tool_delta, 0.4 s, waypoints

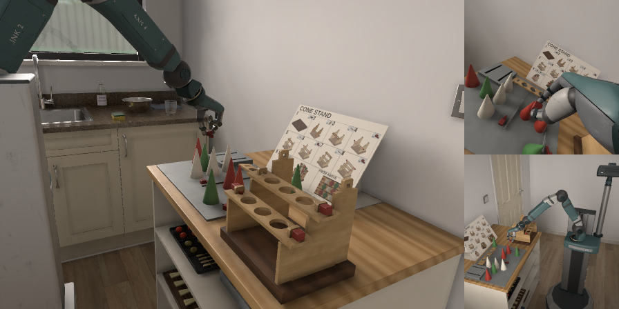R -63 252 1021, -6 96 29, 88 -9 47, 5, tips 16 32 125, 16 61 126, 7 44 66. Base. Camera 473, 1 31 95, 100 -4 0

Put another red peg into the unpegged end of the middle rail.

R500500500500500500495t500507498i501494499m500500500 B452500500
